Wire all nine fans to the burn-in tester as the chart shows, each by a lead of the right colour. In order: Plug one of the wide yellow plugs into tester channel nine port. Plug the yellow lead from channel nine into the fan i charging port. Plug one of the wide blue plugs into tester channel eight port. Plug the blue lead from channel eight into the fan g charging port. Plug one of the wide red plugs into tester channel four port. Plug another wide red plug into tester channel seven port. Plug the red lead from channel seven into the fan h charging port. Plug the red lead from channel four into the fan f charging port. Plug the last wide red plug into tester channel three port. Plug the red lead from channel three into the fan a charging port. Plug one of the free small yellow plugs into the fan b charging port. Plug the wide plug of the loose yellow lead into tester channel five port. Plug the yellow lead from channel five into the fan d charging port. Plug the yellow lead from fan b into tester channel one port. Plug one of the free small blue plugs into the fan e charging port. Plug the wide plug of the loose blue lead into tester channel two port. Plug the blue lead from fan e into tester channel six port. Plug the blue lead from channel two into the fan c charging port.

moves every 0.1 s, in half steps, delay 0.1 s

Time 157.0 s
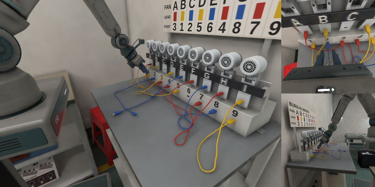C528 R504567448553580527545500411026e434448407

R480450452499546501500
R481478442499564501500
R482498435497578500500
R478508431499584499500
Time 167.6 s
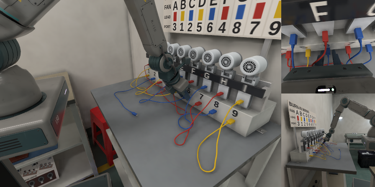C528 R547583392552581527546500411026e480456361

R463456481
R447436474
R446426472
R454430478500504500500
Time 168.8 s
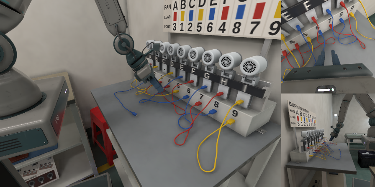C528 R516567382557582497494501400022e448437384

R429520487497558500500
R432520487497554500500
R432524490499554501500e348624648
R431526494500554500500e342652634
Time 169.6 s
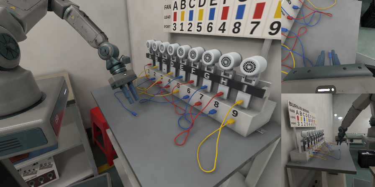C528 R490577379541582460429501429022e403473429

R497514500
R500506500
hold
hold
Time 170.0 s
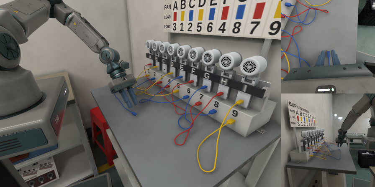C528 R489581378539582458427500432022e403478430

hold
R500514500
R499526501
R499538501500498500500
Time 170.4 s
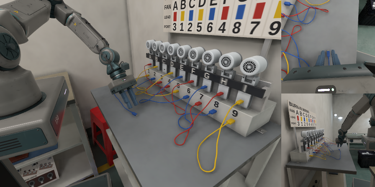C528 R489583378539582458427500432022e403478431

R499538501
R500532500
R500520500
R500512500
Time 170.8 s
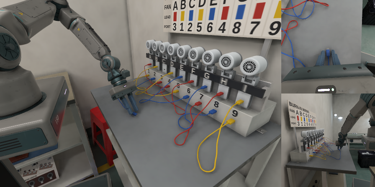C528 R489590378539582458427500431022e408481431

R500508500
R500508500
hold
R500506500500500500478
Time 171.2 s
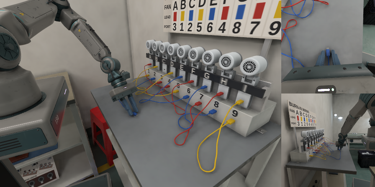C528 R488591378540582458427500431022e409481432

hold
hold
R499506499
hold
hold
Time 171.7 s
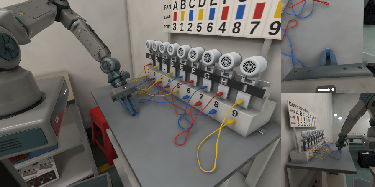C528 R489591379540581458427501431011e409481432

R499486499
R499464501500498503500
R506432511501490501500
R512414528500478500500
R522420555500460500500
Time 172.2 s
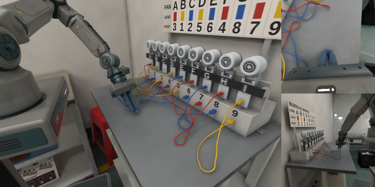C528 R489584380540582460429500429011e406476430

R529442579501442501500
R539460591501432501500
R544468596501430501500
R548470600500432500500
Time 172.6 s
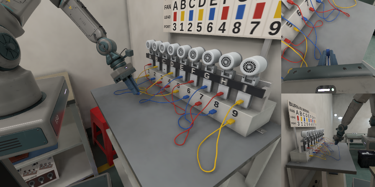C528 R494571393551583476458500409011e408456420

R549470601503436500500
R556470600503440500500
R559472597503442500500
R559474597501442501500
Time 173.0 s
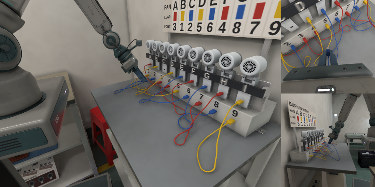C528 R504565413556583500501500400011e424442406

R558478593501444501500
R556486580501454501500
R550498566501464501500
R542514546501478501500
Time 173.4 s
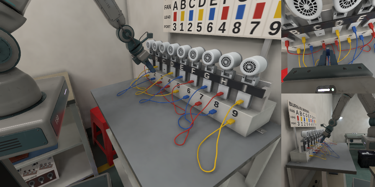C528 R516561431552583521538500407011e439440396

R537524528
R527522515
R517512508
R507504504
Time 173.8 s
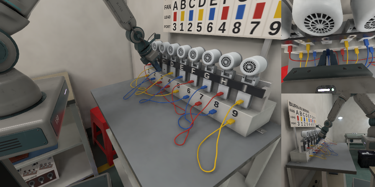C528 R523564439549583526547500411011e448445395

hold
hold
hold
hold
R506496503
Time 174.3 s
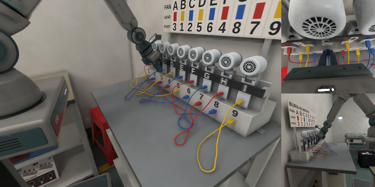C528 R524565439549583526546500411011e449446396

R513494510
R517498511
R520506511
R521504510
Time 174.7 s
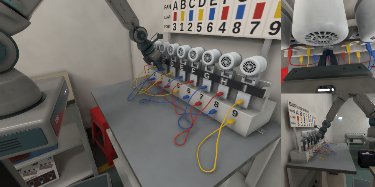C528 R526564441549583526546500411011e449447396

R526502511
hold
R517502508
hold
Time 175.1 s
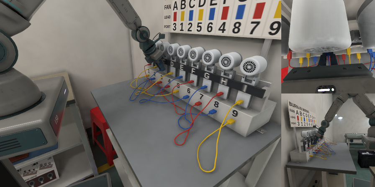C528 R528564442548584526546500411011e450449397

hold
R506500503
R497500497
R496500496
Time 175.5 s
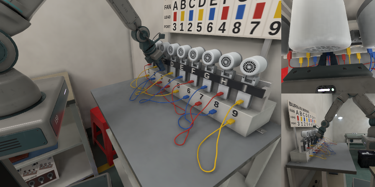C528 R528564442549584526546500411011e450449397

hold
R497500497
hold
hold
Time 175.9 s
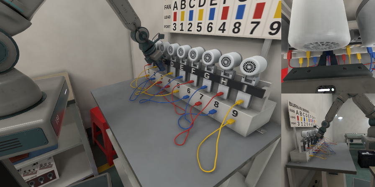C528 R528564442550583526546501411011e450448397

R499500496499500501511
hold
hold
hold
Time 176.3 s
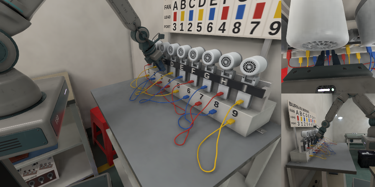C528 R528564441549583526546500411022e450448397

R493494496
R483484492
R462472482
R440466470501500499500
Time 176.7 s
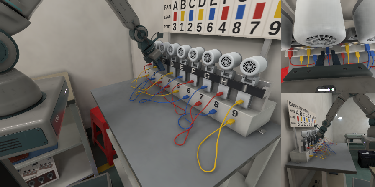C528 R526562440549583526546500411022e449446396

R422466460503500494500
R415466456504500490500
R417468453507498487540
R430466446508500486540
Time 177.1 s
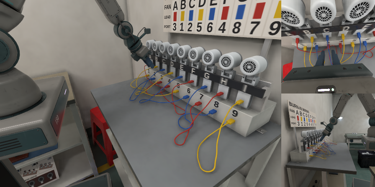C528 R510555432553580528547500411022e439436390

R452468429507500487540
R476470415504500490540
R502474407503500494535
R519478409501500496500
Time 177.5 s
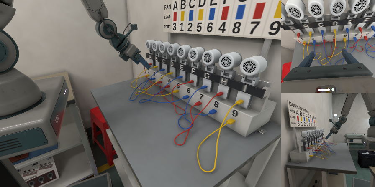C528 R502549417559574532547500412100e434427378

R523484422
R519488440
R514492457
R508496474
